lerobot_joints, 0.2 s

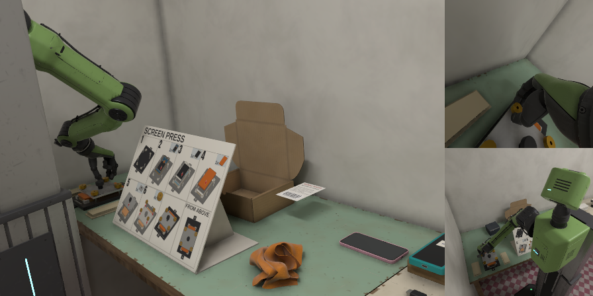R joints -29 45 105 -80 105, 270 -490 51, 1 -5 -100, 11 -99 5, 23, tips 15 29 125, 24 66 125, 6 67 125, -10 43 56. Torso joints 788. Base. Camera -1096 344 528, 66 -70 -26, -74 -66 -10
{"j1.pos": -28.5, "j2.pos": 45.0, "j3.pos": 105.1, "j4.pos": -79.9, "j5.pos": 105.2, "grip.pos": 24, "thumb_x.pos": 14.7, "thumb_y.pos": 29.0, "thumb_z.pos": 124.5, "index_x.pos": 24.1, "index_y.pos": 66.2, "index_z.pos": 124.8, "middle_x.pos": 5.7, "middle_y.pos": 66.9, "middle_z.pos": 125.2, "ring_x.pos": -10.2, "ring_y.pos": 42.8, "ring_z.pos": 55.9, "t1.pos": 788.4, "forward.pos": 0.0, "left.pos": 0.0, "turn_left.pos": 0.0}

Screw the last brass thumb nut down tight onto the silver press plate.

{"j1.pos": -41.9, "j2.pos": 56.1, "j3.pos": 105.7, "j4.pos": -52.5, "j5.pos": 96.7, "grip.pos": 24, "thumb_x.pos": 14.4, "thumb_y.pos": 29.5, "thumb_z.pos": 124.3, "index_x.pos": 24.0, "index_y.pos": 66.4, "index_z.pos": 125.1, "middle_x.pos": 5.7, "middle_y.pos": 68.2, "middle_z.pos": 125.6, "ring_x.pos": -10.2, "ring_y.pos": 42.3, "ring_z.pos": 56.0, "t1.pos": 788.4, "forward.pos": 0.1, "left.pos": -0.1, "turn_left.pos": 0.0}
